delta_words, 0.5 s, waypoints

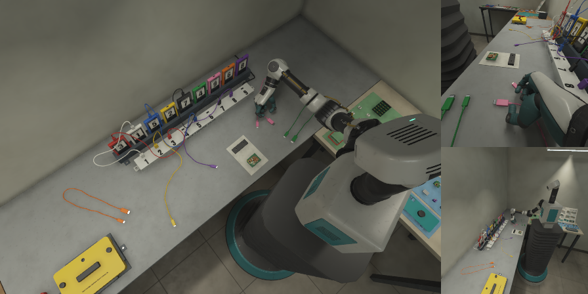R 229 1113 617, 27 85 -46, -87 0 -50, 16, tips 17 25 107, 17 69 108, 7 43 74, -10 40 66, -22 39 60. Base. Camera 1143, 1 93 38, 100 -1 0

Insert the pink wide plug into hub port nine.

R right 16 down 34 near 19 tipaway 0 open 1t500500500i500500500m500500500r500500500l500500500 B500500500
